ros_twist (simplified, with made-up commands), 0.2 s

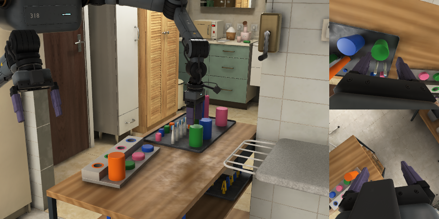R 507 -302 294, 44 -10 -89, -15 -99 3, 94. L 492 377 121, 0 0 -100, 28 -96 0, 71. Camera 1459 -793 619, -67 69 -29, 72 70 1

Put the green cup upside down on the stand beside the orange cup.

right_twist: {linear: {x: 0.000, y: 0.000, z: 0.000}, angular: {x: 0.00, y: 0.00, z: 0.00}}
right_gripper: {position: 0.094}
left_twist: {linear: {x: -0.001, y: 0.051, z: -0.039}, angular: {x: 0.00, y: 0.00, z: 0.00}}
left_gripper: {position: 0.071}
